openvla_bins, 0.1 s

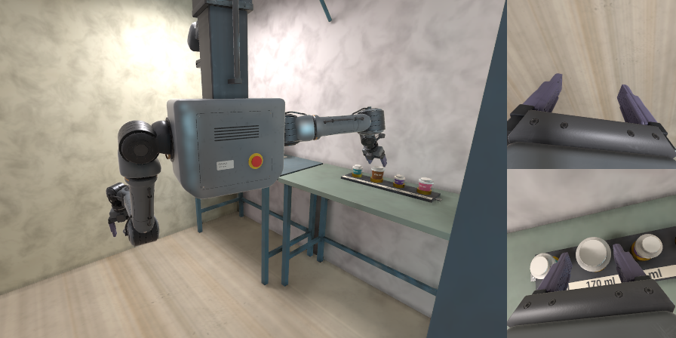R 691 -37 1435, 53 59 61, 62 22 -75, 71. L -602 295 1222, 3 93 36, 96 -12 25, 94. Base. Camera 1299, -1 -96 -28

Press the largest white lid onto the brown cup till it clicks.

116 120 116 128 128 128 255 128 128 128 128 128 128 255 128 128 128
